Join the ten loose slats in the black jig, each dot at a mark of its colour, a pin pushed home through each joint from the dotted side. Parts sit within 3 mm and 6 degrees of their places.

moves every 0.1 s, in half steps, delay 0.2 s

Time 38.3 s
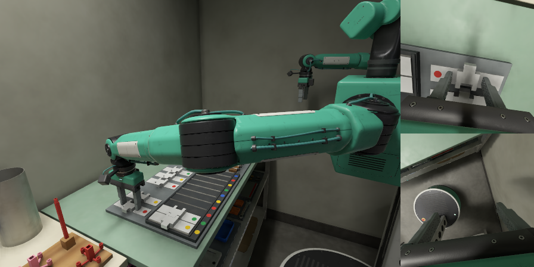C518 R648552556501600500561500580110e740503540 L437611401499600501411499546056e504533340

hold
L502494498
L502472498
L508448499
L545450495
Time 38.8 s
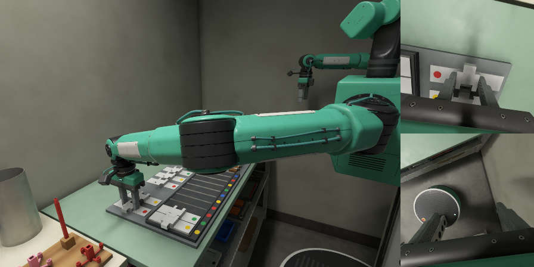C518 R648552556501600500561500580110e740503540 L437611401499600500411499546041e504532340

L587468489
L618486482500500498500
L632496482
L636500483e539504431
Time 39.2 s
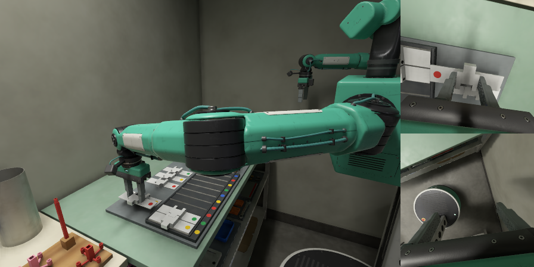C518 R648552556501600500561500580110e740503540 L449602400498600501411498546041e510530327

L634502485498500498500
L607500486
L575500489
L539500496
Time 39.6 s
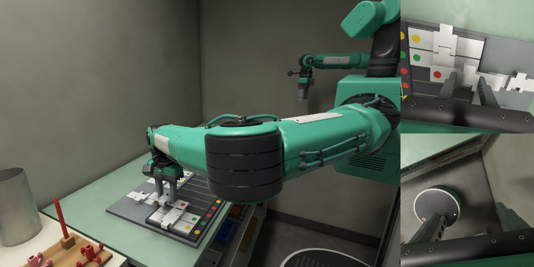C518 R648552555501600500561500580110e740503540 L473603397499600500411499546041e516531316

L514500498
hold
hold
L502504498
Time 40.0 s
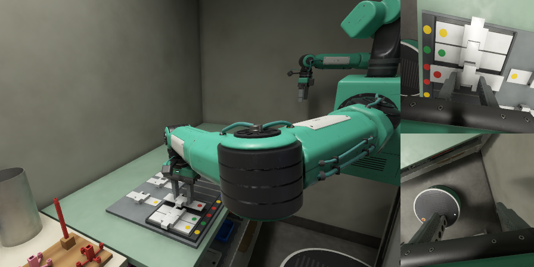C518 R648552556501600500561500580110e739503540 L483603396500600500411500546041e519532312

L502510498
L502516500
L500518500
L500518498
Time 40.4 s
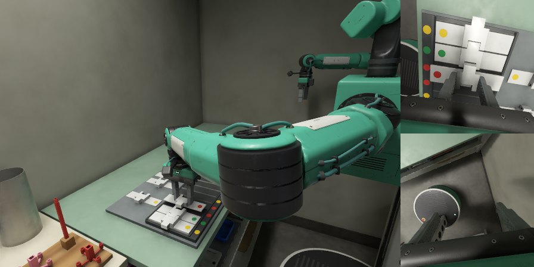C518 R648552556501600500561500580110e739503540 L483604396500600500411500546041e519533312

L502514498
L502508498
hold
hold
